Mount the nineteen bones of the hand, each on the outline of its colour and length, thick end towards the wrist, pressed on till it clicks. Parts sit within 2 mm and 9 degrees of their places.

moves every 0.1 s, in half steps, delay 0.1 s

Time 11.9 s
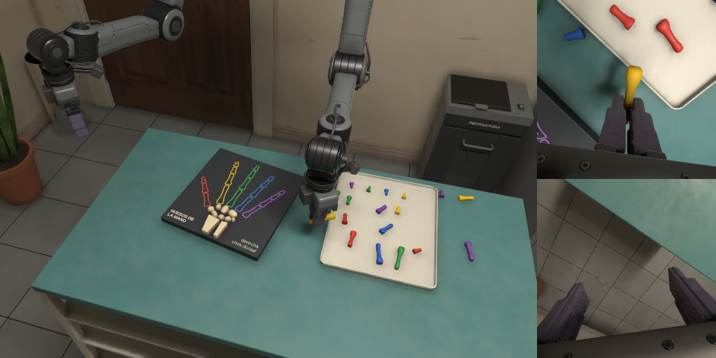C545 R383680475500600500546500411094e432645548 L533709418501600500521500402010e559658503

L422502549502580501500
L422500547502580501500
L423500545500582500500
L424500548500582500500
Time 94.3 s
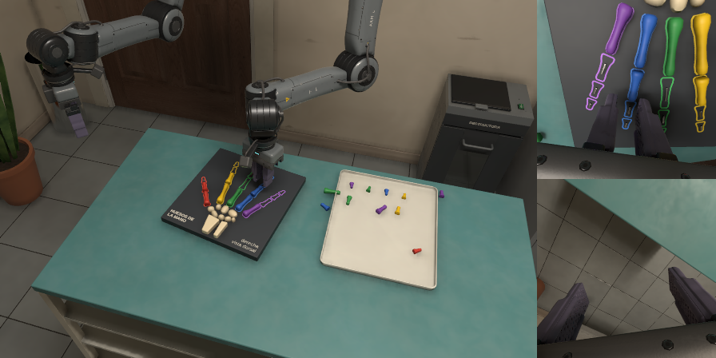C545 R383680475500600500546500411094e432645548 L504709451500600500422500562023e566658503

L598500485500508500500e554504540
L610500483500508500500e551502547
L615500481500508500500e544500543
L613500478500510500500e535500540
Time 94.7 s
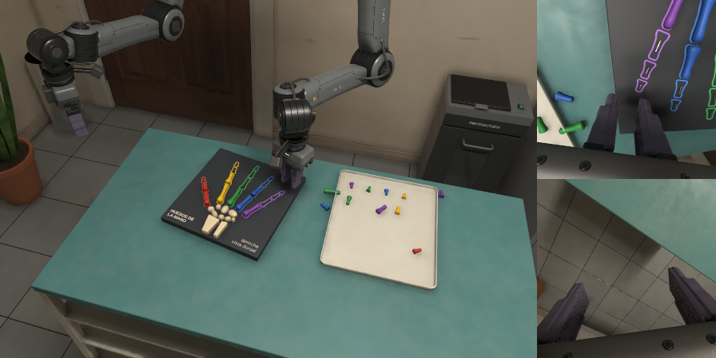C545 R383680475501600500546500411094e432645548 L524709448499600500425500566023e578658510

L613502480501510498500e525500538
L613502480501510498500e515498535
L615500481500510500500e507498530
L613500480500510500500
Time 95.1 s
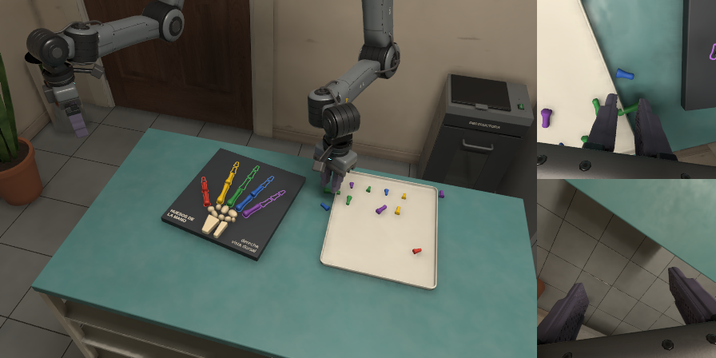C545 R383680475500600500546499411094e432645548 L550709444499600500431499572023e583658519

L610504481501508498500
L601508482499508497500
L582514484498506499500
L561522489500504500500
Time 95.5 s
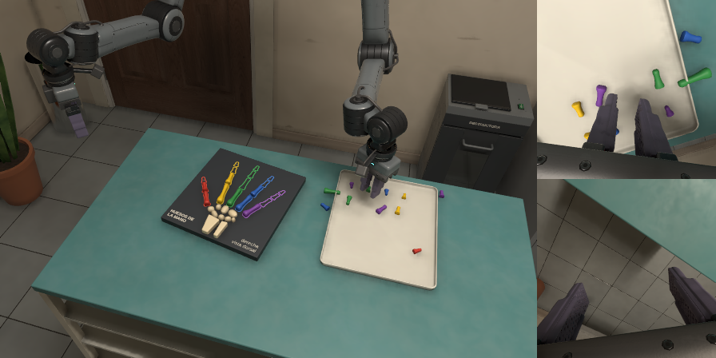C545 R383680475500600500546499411094e432645548 L575709440499600500436499577023e581658522

L536526493501504498500
L516524497
L504518499
L500510500
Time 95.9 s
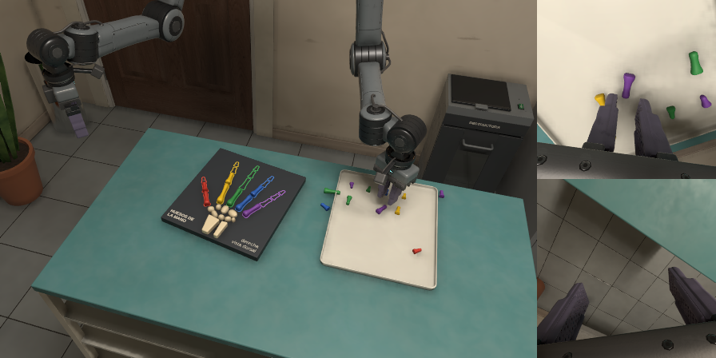C545 R383680475500600500546500411094e432645548 L584714439500600500438499578023e575659521

L498504499
hold
hold
hold
L501508498
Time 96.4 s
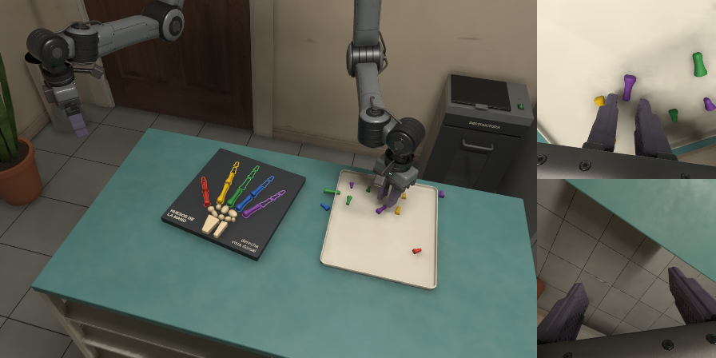C545 R383680475500600500546500411094e432645548 L584716438500600500438500578023e574660521

L501518498
L498524499
L498526499
L500522500
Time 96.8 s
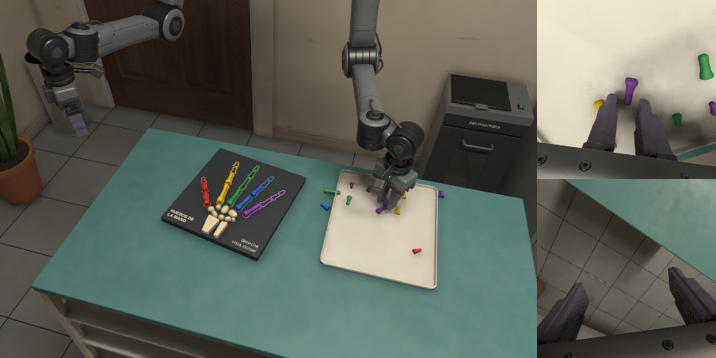C545 R383680475500600500546500411094e432645548 L584719438500600500438500578023e570660520

L500514500
hold
hold
L500500500500500500477
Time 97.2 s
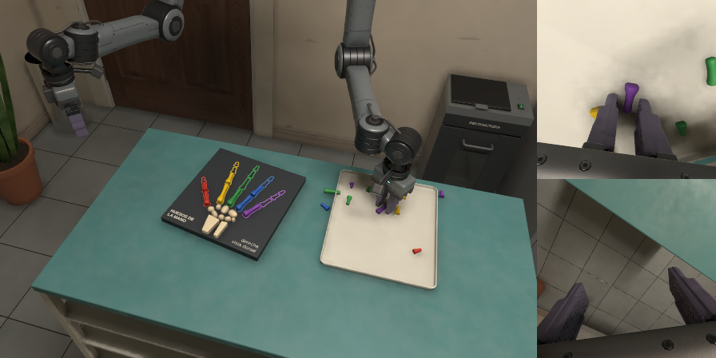C545 R383680475500600500546500411094e432645548 L584722438500600500438500578023e566660519

hold
hold
hold
hold
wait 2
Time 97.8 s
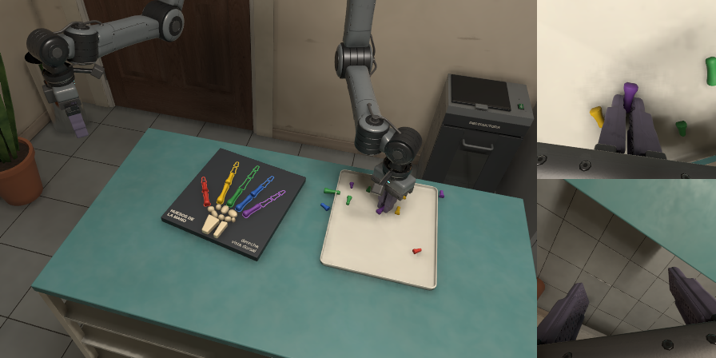C545 R383680475500600500546500411094e432645548 L584722438500600500438500578010e566660519

hold
L500492500
L500482500
L500470500
L498460499
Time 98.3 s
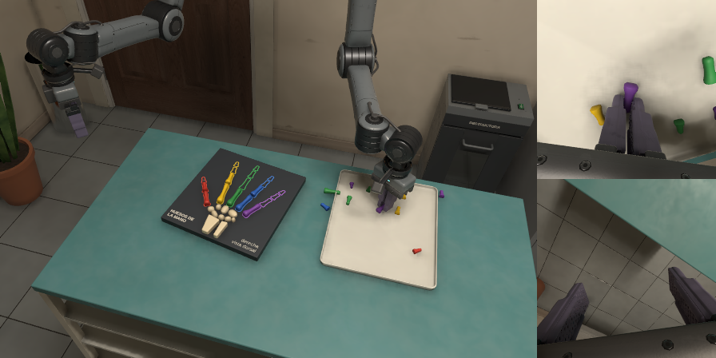C545 R383680475500600500546500411094e432645548 L584720438500600500438500578009e568660520

L487456500
L470458502
L441470505
L415480507
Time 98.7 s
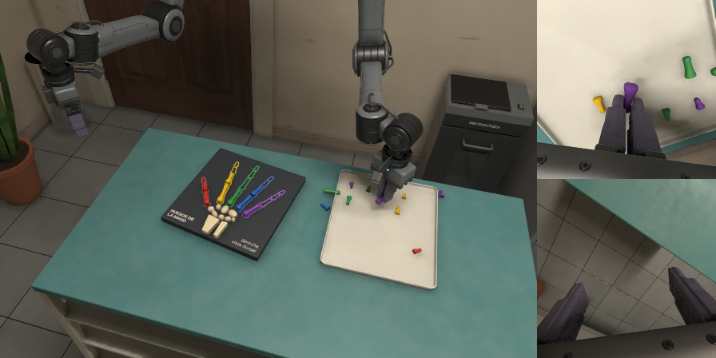C545 R383680475501600500546500411094e432645548 L580711438500600500438500578009e579659521

L392490505
L382498505
L375500505
L375500507
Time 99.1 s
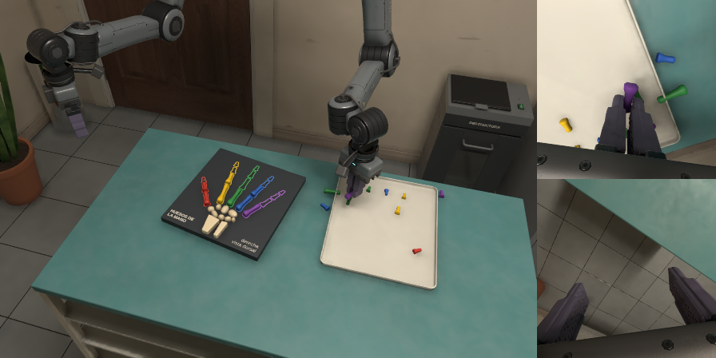C545 R383680475500600500546500411094e432645548 L558709439501600500438500578009e583658518

L375500507499498502500
L375500505
L379500507
L388500506
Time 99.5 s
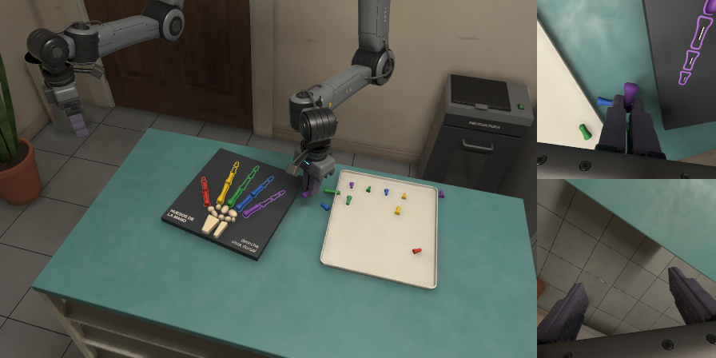C545 R383680475500600500546500411094e432645548 L530709441500600500437500578009e576658509

L409506505
L431512504
L459516503
L482518502
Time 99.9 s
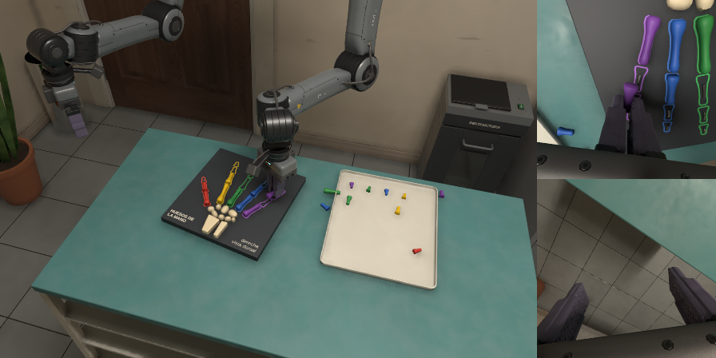C545 R383680475500600500546500411094e432645548 L510710442500600500437500578009e564658504

L496514501
L500508500
hold
hold
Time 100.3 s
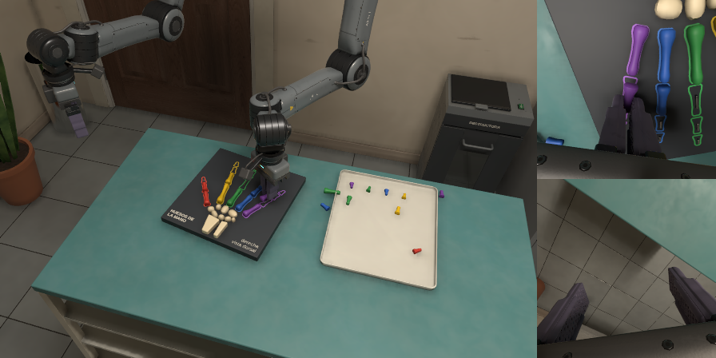C545 R383680475500600500546500411094e432645548 L507713442500600500437500578009e560658505

hold
hold
L500506500
L500512500
L499514502
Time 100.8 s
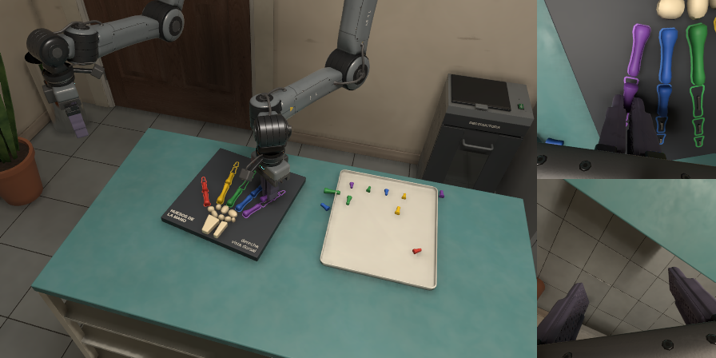C545 R383680475500600500546500411094e432645548 L507714442500600500437500578009e559658506

L499512502
L500510500
L501510498
L500508500
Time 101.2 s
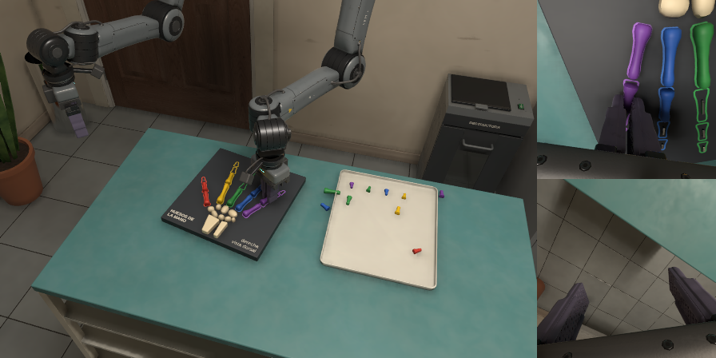C545 R383680475500600500546500411094e432645548 L507717442500600500437500578009e557658508

L499506502
hold
hold
L501508503
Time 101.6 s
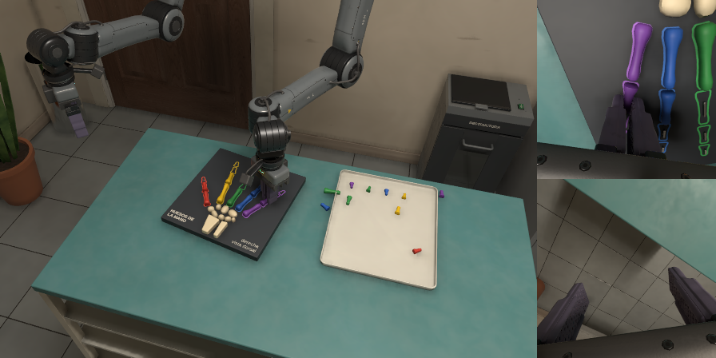C545 R383680475500600500546500411094e432645548 L507718442500600500437500578009e556658509

L503514503
L504518506
L506522506
L506524508
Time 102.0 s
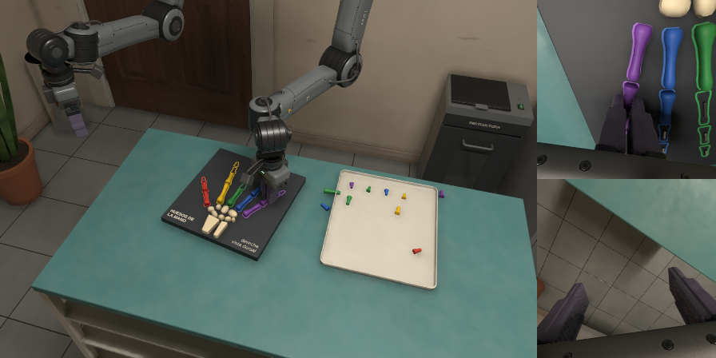C545 R383680475500600500546499411094e432645548 L507718442499600499437500578009e555658510

hold
L503512503
L502502501503498497510
L500500500503498499508
hold
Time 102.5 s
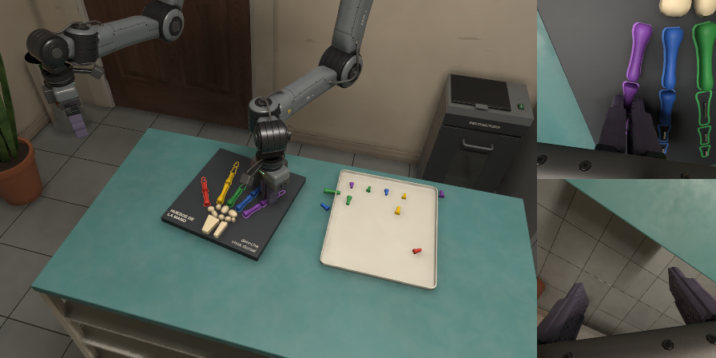C545 R383680475500600500546500411094e432645548 L507718442499600500437500578009e556659509

hold
hold
hold
hold
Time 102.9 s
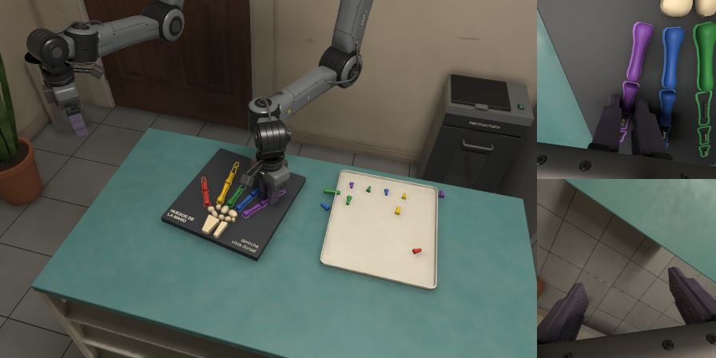C545 R383680475500600500546500411094e432645548 L507718442499600500437499577017e555658509

hold
L500492500498500499500
L500484500
L503474499
L503466499501500498509
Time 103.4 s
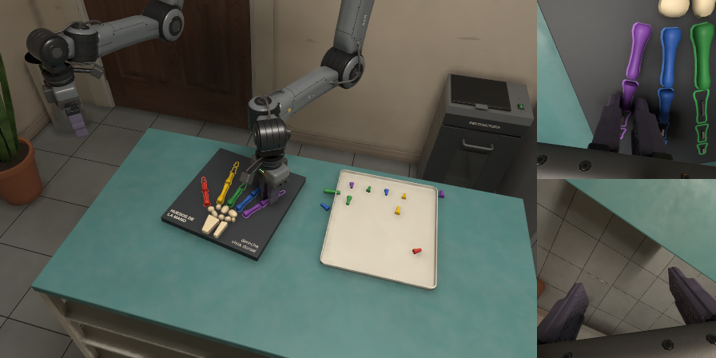C545 R383680475500600500546500411094e432645548 L507717442500600500437500577017e557658508

L515466499501498498500
L530472498500496500500
L556484498502492501500
L579494498502488501500
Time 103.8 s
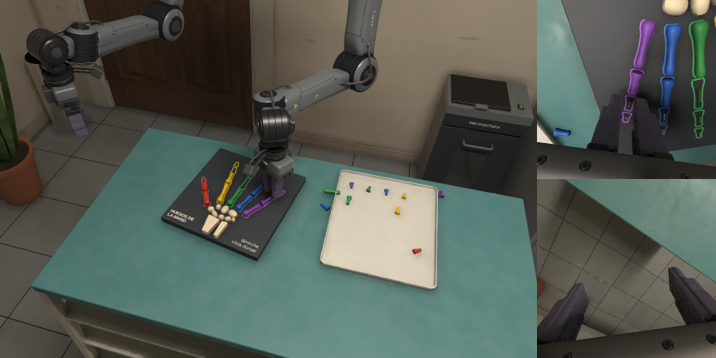C545 R383680475500600500546499411094e432645548 L511709442501600499436501576025e566658503

L601500495500484500500
L614502495500482500500
L616500494500480500500
L616500494500480500500e537500540
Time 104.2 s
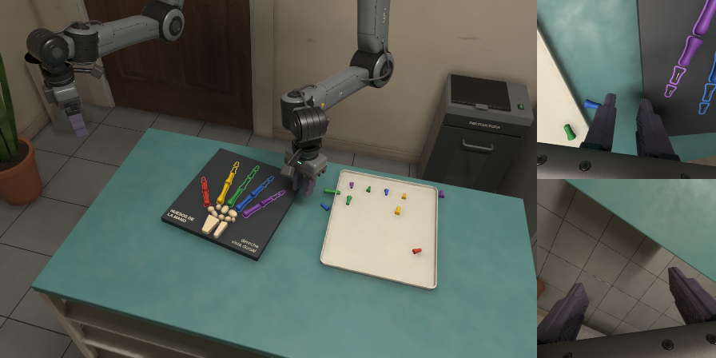C545 R383680475501600500546499411094e432645548 L532709441500600500427500568026e577658508

L619500493501482498500e525500545
L618502495501482498500e519500538
L618502495500482500500
L616502494500482500500
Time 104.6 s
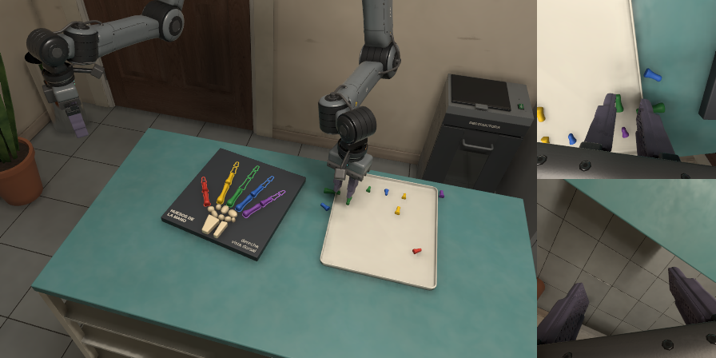C545 R383680475500600500546500411094e432645548 L558709440500600500418500557026e583658517

L615502493501482498500
L606506494501482498500
L587514494499486497500
L563524496499490497500
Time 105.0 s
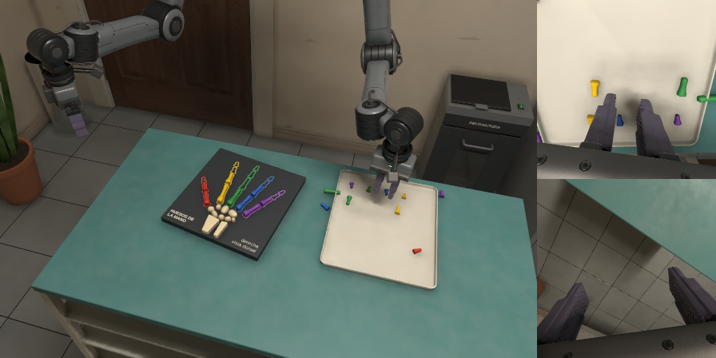C545 R383680475500600500546499411094e432645548 L584709439500600500411499545026e583658520

L535526497500494500500
L516524497
L505516498
L500510500
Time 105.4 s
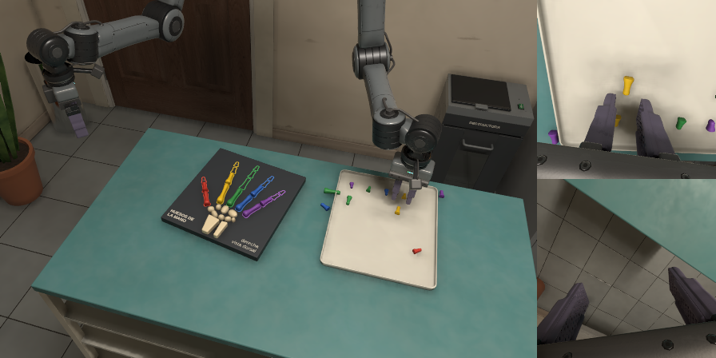C545 R383680475500600500546500411094e432645548 L593714438500600500408500540026e577659518

hold
hold
L500500500
hold
L500502500500498500500
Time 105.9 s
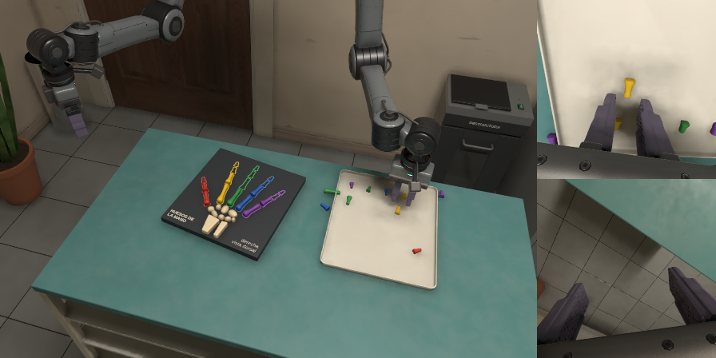C545 R383680475500600500546500411094e432645548 L593716438500600500408500540026e575659518

L500508500
L500516500
L500524500500498500500
L498526499
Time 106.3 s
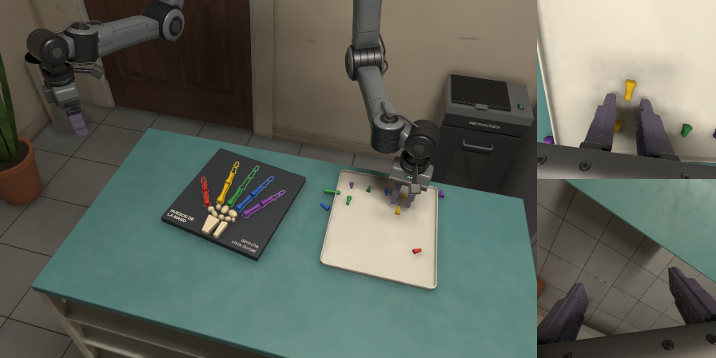C545 R383680475500600500546500411094e432645548 L594718438500600500408500539026e573660517

L498522499
L498514499
L502506501
hold
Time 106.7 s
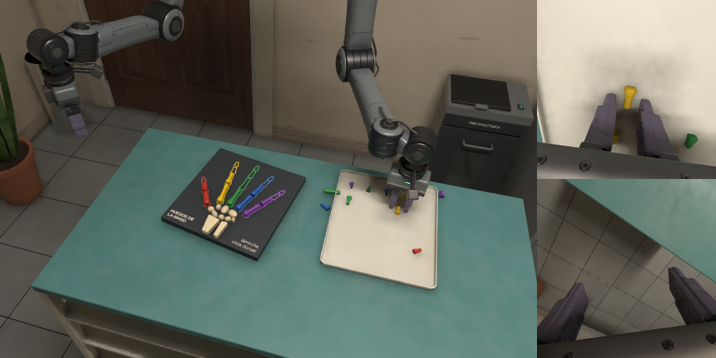C545 R383680475500600500546500411094e432645548 L593722438500600500408500539026e567660515

L500500500
L500500500500500500474
hold
hold
hold
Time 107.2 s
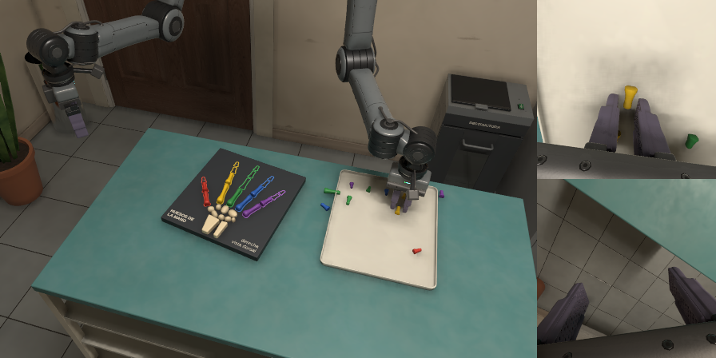C545 R383680475500600500546500411094e432645548 L593722438500600500408500539014e566660515

hold
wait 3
L500492500
L500482500
L500470500
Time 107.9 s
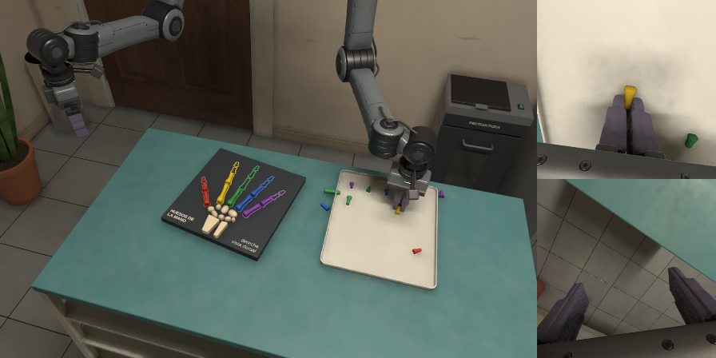C545 R383680475500600500546500411094e432645548 L593722438500600500408500539009e567660515

L498460499
L488456504
L471460511
L445470519500498500500e536494530
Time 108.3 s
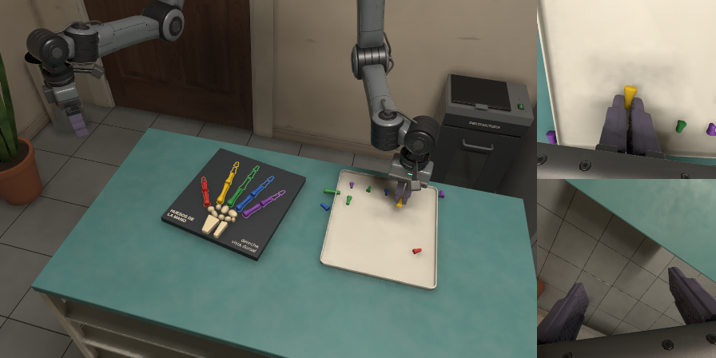C545 R383680475500600500546499411094e432645548 L592713439500600500408500539009e579659518

L421480526500496500500
L402490534
L390498536501496503500
L386500537501494503500
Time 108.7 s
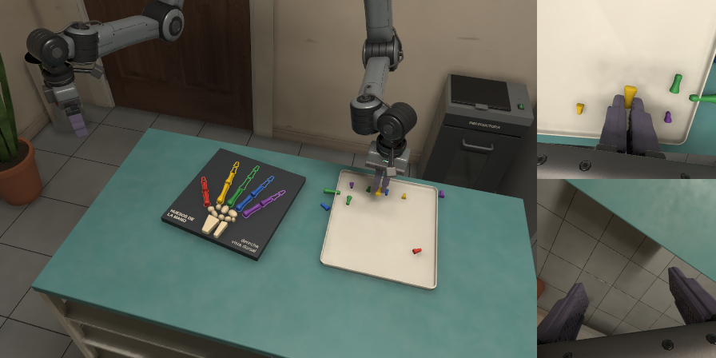C545 R383680475500600500546500411094e432645548 L576709444501600500407501537009e586657524

L383500538
L383500538500496500500
L383500538
L384500536499496502500
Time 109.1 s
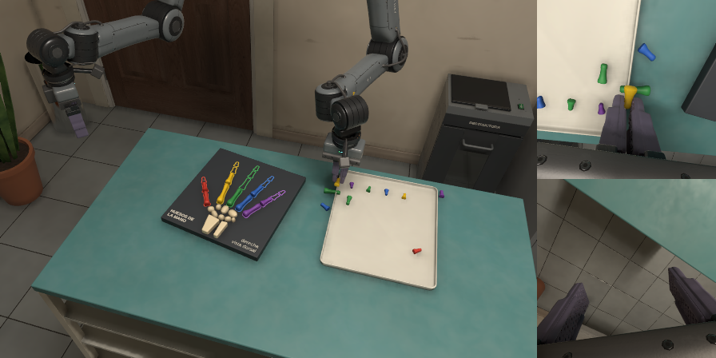C545 R383680475500600500546500411094e432645548 L550709453501600500406501534009e590657522

L382498535499494502500
L382498535
L384500536500496500500e453504448
L382498535501496503500e439504451
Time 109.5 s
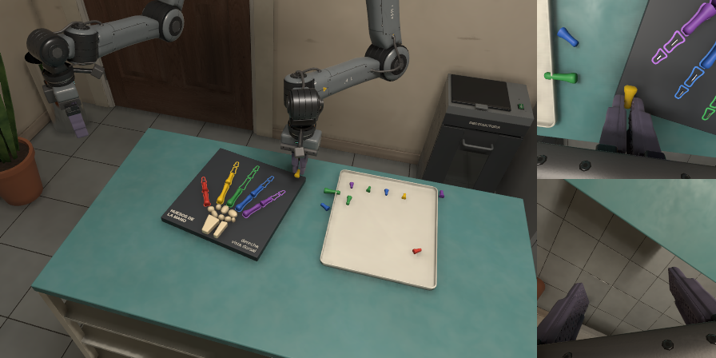C545 R383680475500600500546500411094e432645548 L524709461501600500405501531009e586657513

L382498535501496503500e426504457
L386500535500496500500e417498452
L395500533500496500500e411494452
L415506526499496502500e419496483
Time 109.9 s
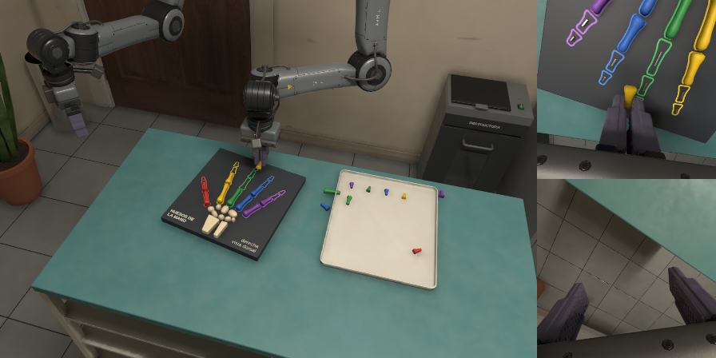C545 R383680475500600500546500411094e432645548 L498709469501600500404501528009e571657501

L436512520
L463516515
L483518505
L496514499e491506526
